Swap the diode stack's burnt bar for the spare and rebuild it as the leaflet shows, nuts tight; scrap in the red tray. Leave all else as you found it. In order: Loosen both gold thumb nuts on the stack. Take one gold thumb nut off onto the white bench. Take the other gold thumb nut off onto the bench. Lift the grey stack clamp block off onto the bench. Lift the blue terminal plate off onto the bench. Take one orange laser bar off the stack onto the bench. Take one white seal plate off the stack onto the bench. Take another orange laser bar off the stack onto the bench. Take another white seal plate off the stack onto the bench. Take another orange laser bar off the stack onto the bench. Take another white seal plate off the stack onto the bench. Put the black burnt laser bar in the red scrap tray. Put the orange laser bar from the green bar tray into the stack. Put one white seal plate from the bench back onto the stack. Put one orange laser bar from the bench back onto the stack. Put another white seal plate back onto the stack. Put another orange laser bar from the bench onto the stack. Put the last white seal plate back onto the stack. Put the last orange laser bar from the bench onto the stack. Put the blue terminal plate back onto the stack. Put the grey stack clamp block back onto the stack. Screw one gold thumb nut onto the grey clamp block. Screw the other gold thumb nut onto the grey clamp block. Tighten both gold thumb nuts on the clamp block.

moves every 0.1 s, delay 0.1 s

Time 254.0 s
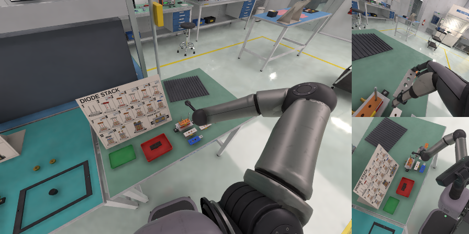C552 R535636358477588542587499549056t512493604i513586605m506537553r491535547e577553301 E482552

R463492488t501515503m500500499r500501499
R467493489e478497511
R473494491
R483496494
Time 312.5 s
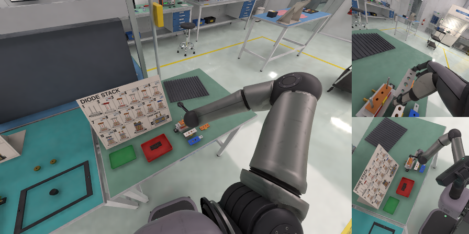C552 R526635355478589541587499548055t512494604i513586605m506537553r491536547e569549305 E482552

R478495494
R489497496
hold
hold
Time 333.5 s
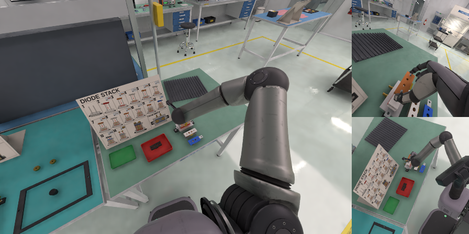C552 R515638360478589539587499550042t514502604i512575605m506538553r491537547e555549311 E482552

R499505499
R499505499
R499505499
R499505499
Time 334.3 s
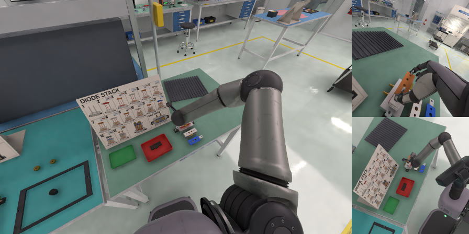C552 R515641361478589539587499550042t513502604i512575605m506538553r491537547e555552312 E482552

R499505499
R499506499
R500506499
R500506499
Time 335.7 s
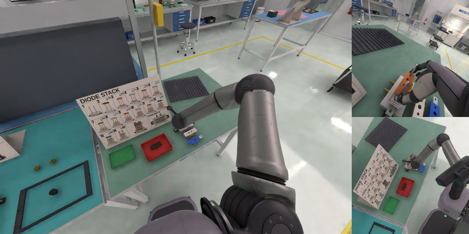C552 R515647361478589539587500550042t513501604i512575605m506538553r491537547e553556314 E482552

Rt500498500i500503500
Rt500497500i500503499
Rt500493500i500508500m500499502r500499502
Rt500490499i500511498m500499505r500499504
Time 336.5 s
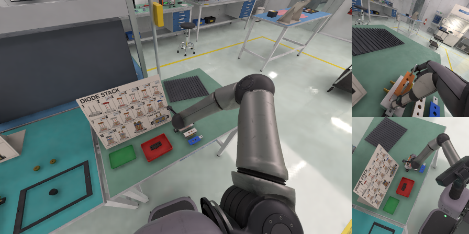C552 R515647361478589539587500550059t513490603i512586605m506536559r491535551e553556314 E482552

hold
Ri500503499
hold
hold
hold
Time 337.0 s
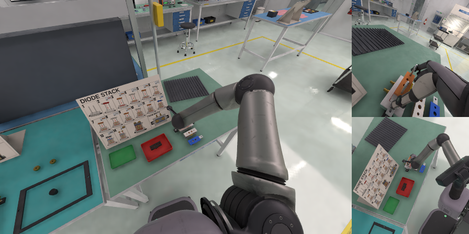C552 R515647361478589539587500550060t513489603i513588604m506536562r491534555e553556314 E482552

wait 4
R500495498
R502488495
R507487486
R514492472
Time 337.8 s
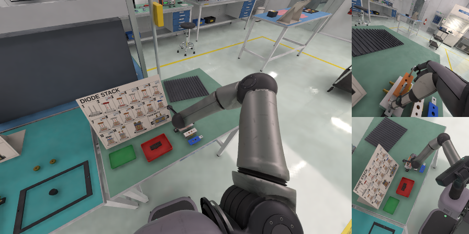C552 R516645360478589539587499550060t513489603i513588604m506536562r491534555e554554313 E482552

R518506465501501500500
R519523466
R514534474501501501500
R508534485
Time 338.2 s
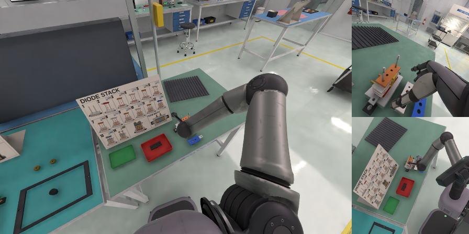C552 R522649350478589540587499549060t513489603i513588604m506536562r491534555e558554312 E482552

R503525493
hold
R499504499
hold
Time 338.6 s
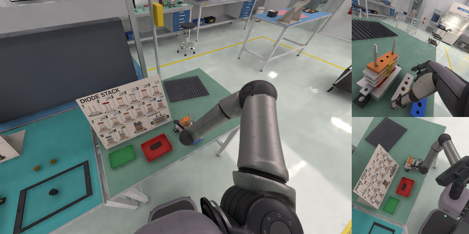C552 R524657347477588541587500549060t513489603i513588604m506536562r491534555e557560314 E482552

hold
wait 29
R500505499
R500510499501500499500
R500514499
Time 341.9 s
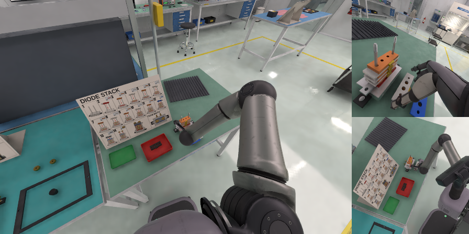C552 R523657347477588541587500549060t513489603i513588604m506536562r491534555e557561314 E482552

R500513500
R500508500500500500500
hold
hold
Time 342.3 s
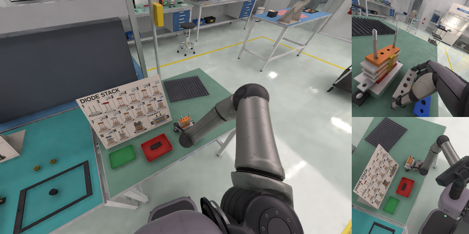C552 R524662347478588541587499549060t513489603i513588604m506536562r491534555e555564315 E482552

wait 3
Rt500502501i500499501
Rt500510501i500495501
Ri500496501
Rt500504501i500496501
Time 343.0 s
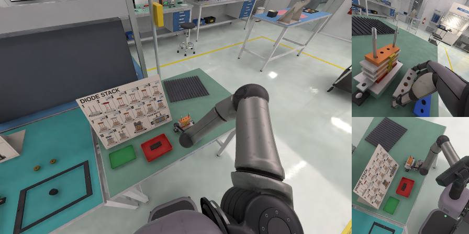C552 R524662347478588541587499549056t513493604i513586604m506536562r491534555e555564315 E482552

Rt500506502i500490503m500500499
Rt500511503i500484504m500500497r500500497
Rt500515503i500483503
R499500499i500484503m500500497
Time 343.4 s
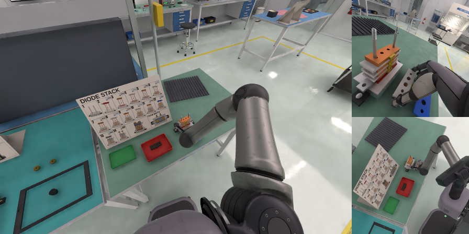C552 R524662347478588541587499549056t513492604i513585605m506537560r491534554e555564315 E482552

Rt500516503m500500497r500500498
Rr500500498
hold
Rm500500497r500500498
hold
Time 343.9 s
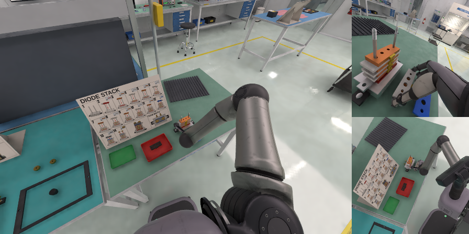C552 R524662347478588541587499549056t513492604i513585605m506537557r492534551e555564315 E482552

R499500499r500501498
R499498499m500501498r500501498
R499496500
R499494500
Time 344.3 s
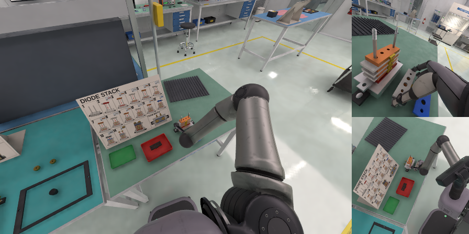C552 R524662347478588541587499549056t513493604i513585605m506537554r491535548e555564315 E482552

R499488499r500501499
R499480499e511488495
R499468500e514480492
R498456502
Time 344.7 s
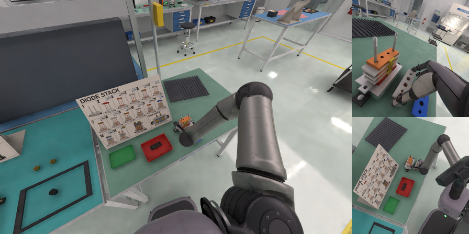C552 R524659347478588541587499549056t513493604i513585605m506538553r491536547e556561314 E482552

R496450505
R492449509
R490456513
R489466515
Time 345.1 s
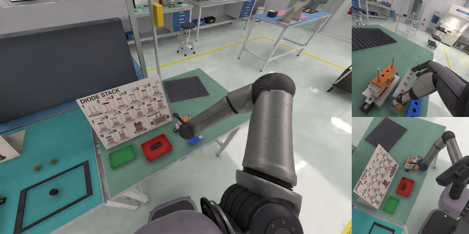C552 R522643349478588541587499549056t513493604i513585605m506538553r491536547e561551310 E482552

R491479512
R494489507
hold
hold
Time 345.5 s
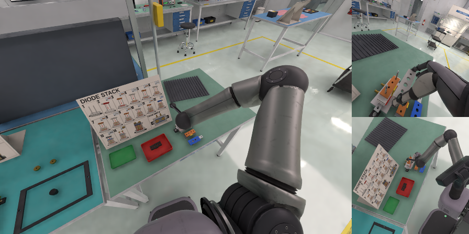C552 R520634353478588541587499549056t513493604i513585605m506538553r491536547e561546308 E482552

hold
hold
hold
R494500509
R489500517
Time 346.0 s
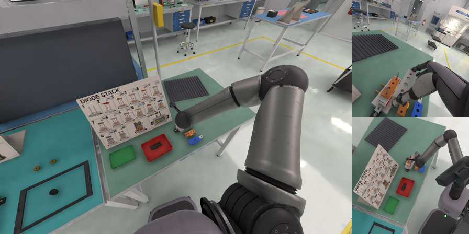C552 R519633353478588541587499549056t513493604i513585605m506538553r491536547e561546308 E482552

R486503520
R488505517500501499500
R493504510
hold
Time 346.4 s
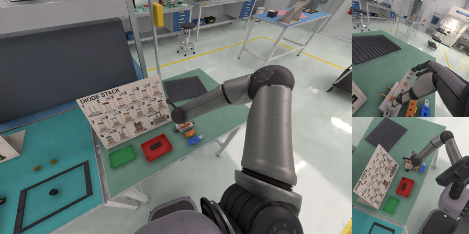C552 R516635360479589541588499548056t513493604i513585605m506538553r491536547e557548310 E482552

hold
hold
R499500499
R499501499
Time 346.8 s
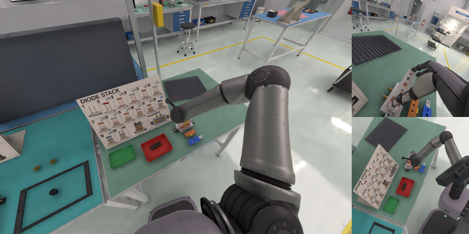C552 R515635361479589541588498548056t513493604i513585605m506538553r491536547e555548311 E482552

R499502499
R499503499
R499504499
R500505499
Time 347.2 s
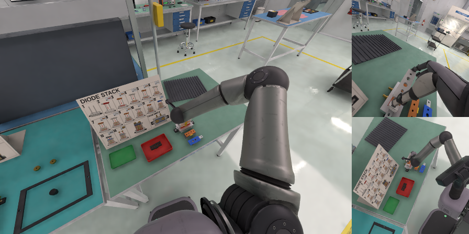C552 R515636361479589541588498548056t513493604i513585605m506538553r491536547e555549311 E482552

R500505500
R501505500
R501505500
R501504500
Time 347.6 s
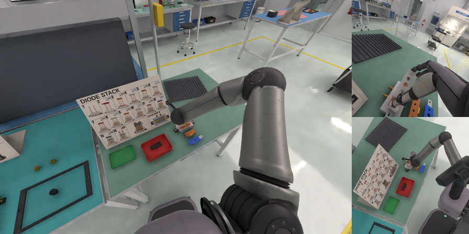C552 R515638361479589541588498548056t513492604i513584605m506538553r491536547e554550311 E482552

R499503499
R497501498
R495500497
hold
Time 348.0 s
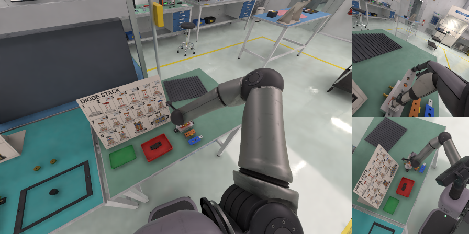C552 R515639361479589541588498548056t513492604i513584605m506538553r491536547e554550312 E482552

R498500499
R499499500
R499499502
R499499501
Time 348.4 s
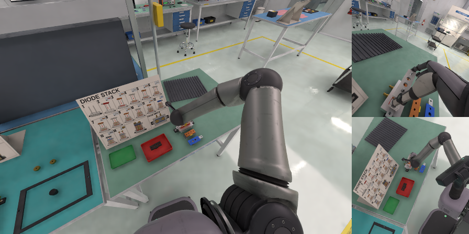C552 R515640361479589541588498548056t513493604i513585605m506538553r491536547e553551312 E482552

R500499499
R501500497
R501500496
hold
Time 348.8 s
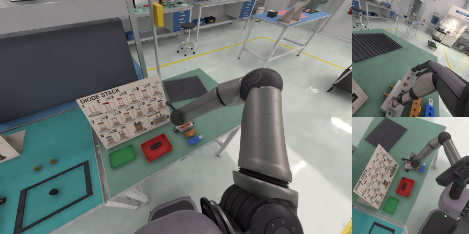C552 R515640361479589541588498548056t512493604i513585605m506538553r491536547e554551312 E482552

R499500499
R499501500
R499503500
R499505500
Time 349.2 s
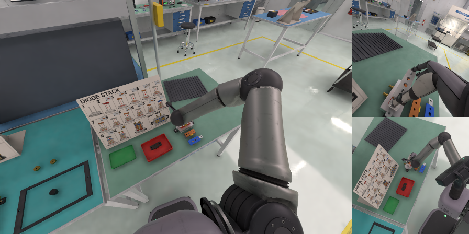C552 R515640361479589541588498548056t513493604i513585605m506538553r491536547e554551312 E482552

R499506500
R499506499
R499506499
R499506499
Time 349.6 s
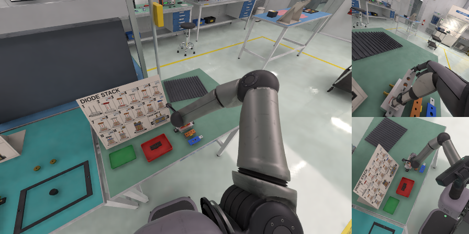C552 R515643361479589541588498548056t513493604i513585605m506538553r491536547e553552313 E482552

R499506499
R499506499
R499506499
R499506499
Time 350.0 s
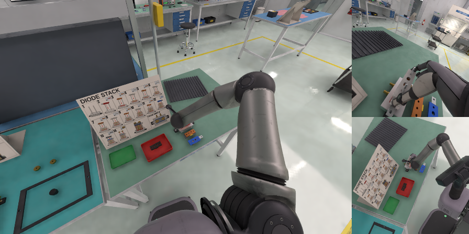C552 R515645361479589541588498548056t513493604i513585605m506538553r491536547e552554313 E482552

R499506499
R499505499
hold
hold
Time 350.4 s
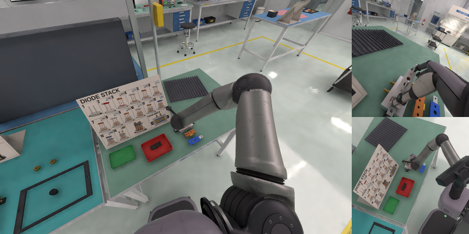C552 R515647361479589541588498548056t513493604i513585605m506538553r491536547e551555314 E482552

hold
Rt499507502i500492502
Rt499500500i500499500
Rt500499500i500501500
Rt500498499i500502499
Ri500503499
Ri500502499
Rt500499500i500502499
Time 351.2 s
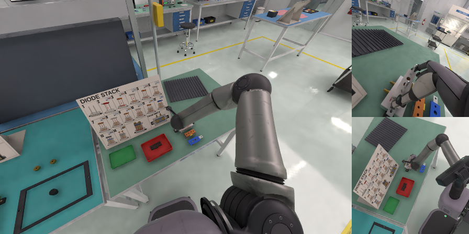C552 R515647361479589541588498548060t513490603i513587605m506538553r491536547e551555314 E482552

hold
hold
Ri500502499
Ri500503499
